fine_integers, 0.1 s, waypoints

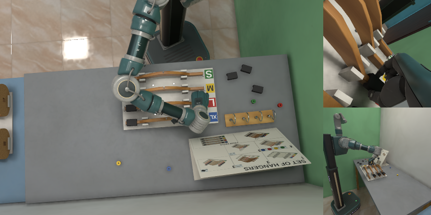R 435 -136 824, 9 24 -97, -93 36 0, 15, tips 15 26 124, 15 67 125, 7 45 63, -10 43 56, -22 42 51. Base. Camera 540 -372 2119, -12 5 -99, 44 90 -1
43521,-13580,82422,-16565,24100,2128,1548,1498,2575,12394,1536,6718,12516,688,4529,6319,-1033,4317,5616,-2192,4171,5072,0,0,0

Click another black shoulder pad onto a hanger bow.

43492,-13577,82368,-16519,24148,2110,1832,1491,2367,12405,1507,7014,12523,689,4527,6329,-1048,4325,5685,-2119,4045,5180,34,39,-1
